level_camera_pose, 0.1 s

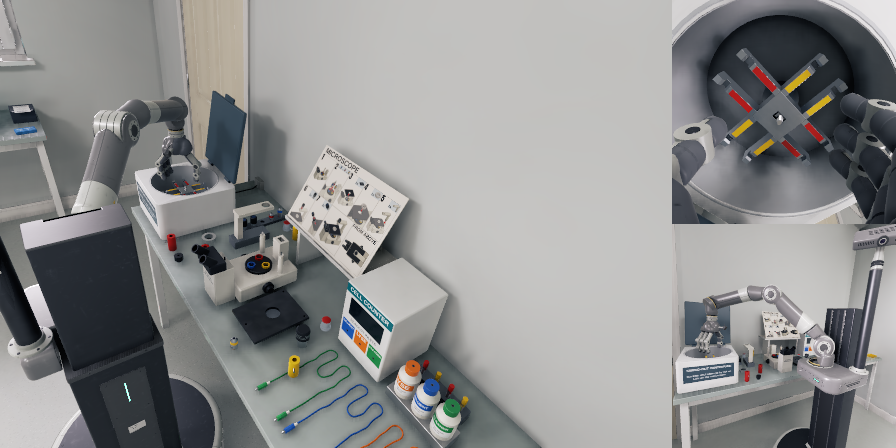R -556 850 1517, 0 100 1, -99 0 12, 101, tips 0 -66 176, 30 59 178, 0 59 178, -30 59 178. Base. Camera 1844, 7 56 83, 99 -12 0
R361713629500600501401500512101t500500500i500500500m500500500r500500500 B500500500

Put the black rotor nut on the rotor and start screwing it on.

R363709620500600500401500511085t500507500i500488500m500488500r500488500
